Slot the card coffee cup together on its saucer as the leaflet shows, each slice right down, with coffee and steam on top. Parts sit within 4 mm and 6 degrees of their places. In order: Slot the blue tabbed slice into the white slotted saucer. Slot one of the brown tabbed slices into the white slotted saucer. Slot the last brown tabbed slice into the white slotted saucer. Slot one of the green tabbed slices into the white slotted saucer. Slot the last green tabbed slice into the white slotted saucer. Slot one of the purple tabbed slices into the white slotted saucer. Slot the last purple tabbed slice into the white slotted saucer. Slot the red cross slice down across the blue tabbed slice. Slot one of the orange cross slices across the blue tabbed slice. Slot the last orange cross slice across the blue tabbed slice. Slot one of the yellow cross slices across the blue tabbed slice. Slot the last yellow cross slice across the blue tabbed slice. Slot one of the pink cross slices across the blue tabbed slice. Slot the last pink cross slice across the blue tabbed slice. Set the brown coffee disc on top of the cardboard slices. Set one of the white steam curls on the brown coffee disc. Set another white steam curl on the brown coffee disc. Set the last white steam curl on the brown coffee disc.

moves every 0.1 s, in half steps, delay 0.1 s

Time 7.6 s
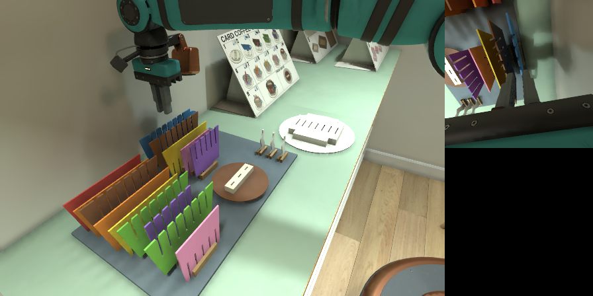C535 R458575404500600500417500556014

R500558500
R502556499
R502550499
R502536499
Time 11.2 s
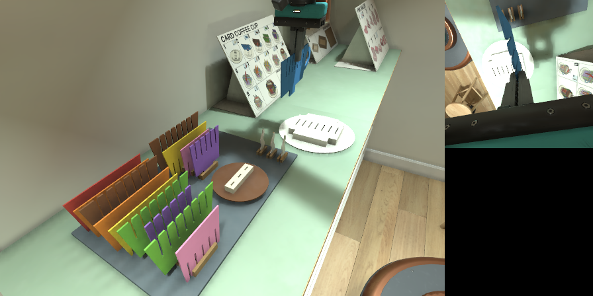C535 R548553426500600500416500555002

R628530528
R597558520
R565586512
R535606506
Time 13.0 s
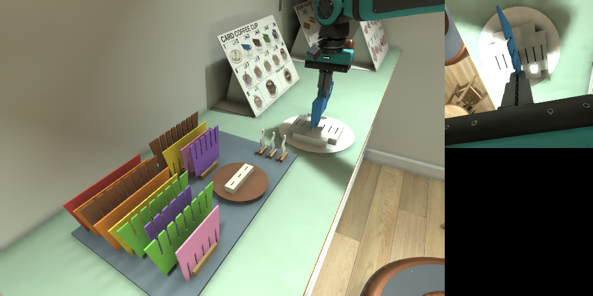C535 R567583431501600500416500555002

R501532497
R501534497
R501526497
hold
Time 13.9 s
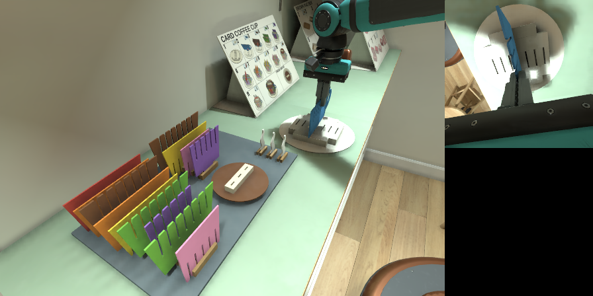C535 R567589431500600500416500555004

hold
hold
R501486497
R501464497
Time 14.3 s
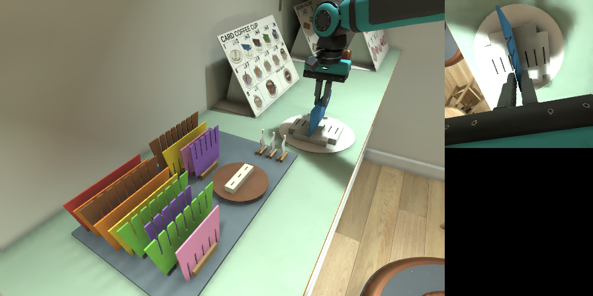C535 R567589431500600500416500555010

R496440493
R486420485
R461422470
R431444450
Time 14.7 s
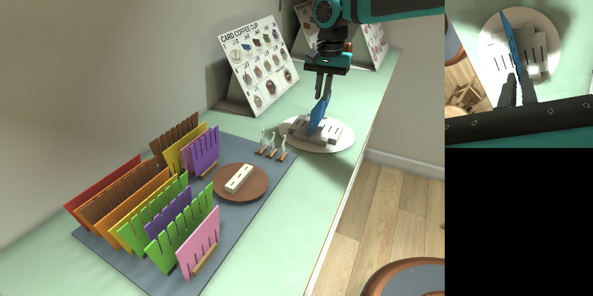C535 R566581430500600500416500555010

R403468432
R385488420
R377494415498500501504
R376498414
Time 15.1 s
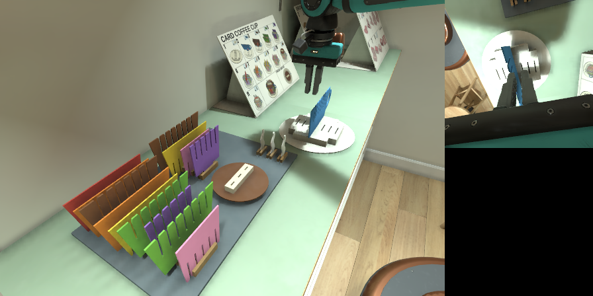C535 R551576421501600500416500555010

R375500412
R375500412
R375500412
R375500412
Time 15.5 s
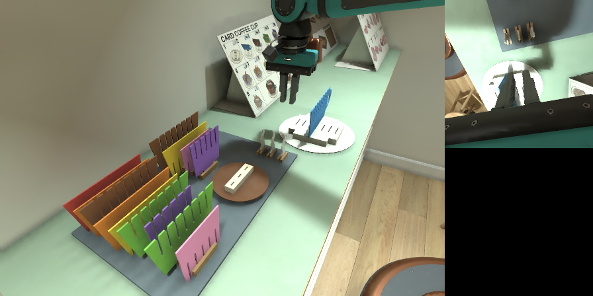C535 R532576408501600500416501555014

R375500412
R375502412501502502500
R376502414
R375502412
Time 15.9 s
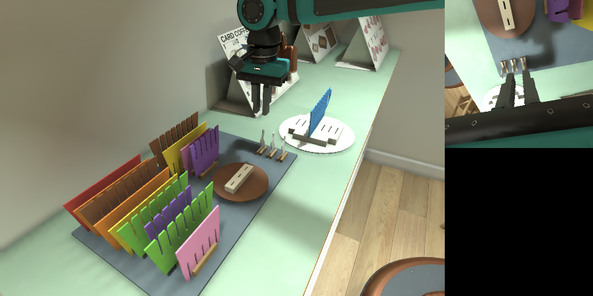C535 R513576395501600501417500555014

R375500413498500501500
R374500413
R374500413
R376502415
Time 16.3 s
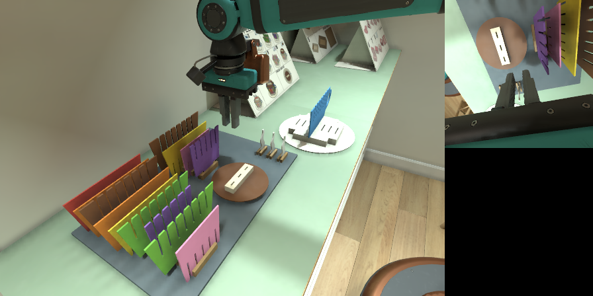C535 R494576382501600501417500555014

R375502413
R376502415
R375502413
R376500415
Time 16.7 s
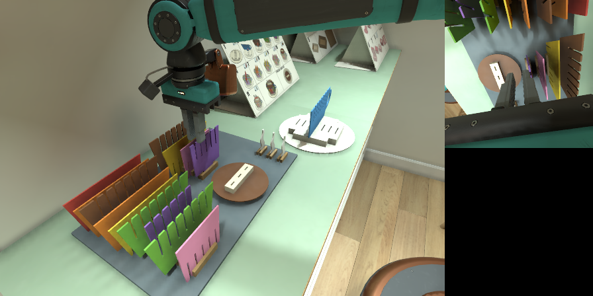C535 R475577370501600500417500555014

R376500415498502501500
R377500416
R387502421
R404502432
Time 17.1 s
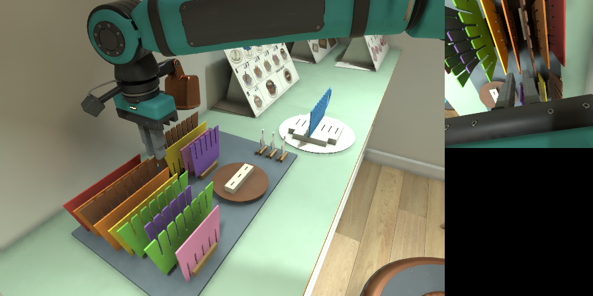C535 R456577357501600500417501556014

R430500451
R461498471
hold
hold
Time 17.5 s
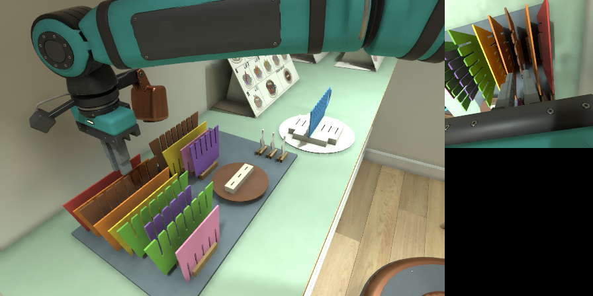C535 R445578349501600500417501556014

hold
R500498500
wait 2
R503512501
R503528501
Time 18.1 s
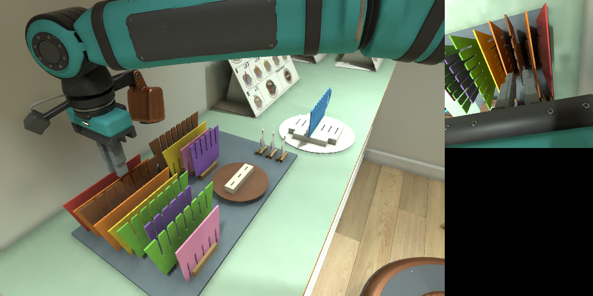C535 R445578349500600500417501556014

R503542501
R503546501
R503546501
R503540501
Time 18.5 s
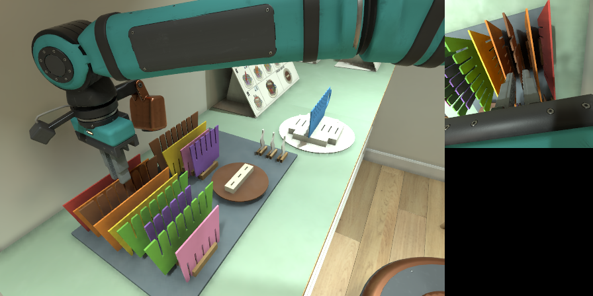C535 R445584349500600500417501556014

R503528501
hold
hold
R503500501501500502486
